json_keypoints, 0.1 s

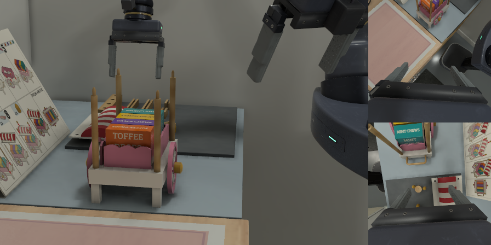R 563 -223 182, 5 29 -96, 98 -18 0, 98. L 356 404 315, 22 -41 -89, -88 -47 0, 110. Base. Camera 546 1111 444, -7 -96 -28, -100 7 2
{"right": {"points": [557.0, -257.7, 296.2, 505.4, -212.2, 181.6, 621.3, -233.5, 181.5]}, "left": {"points": [330.0, 453.0, 420.9, 299.0, 373.1, 314.7, 413.6, 434.5, 314.7]}, "base": [0.0, 0.0, 0.000]}

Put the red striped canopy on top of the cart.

{"right": {"points": [589.1, -283.7, 277.8, 533.7, -250.0, 159.9, 653.4, -272.0, 160.2]}, "left": {"points": [330.2, 452.9, 420.8, 299.2, 373.0, 314.7, 413.8, 434.4, 314.6]}, "base": [0.1, 0.1, 0.000]}
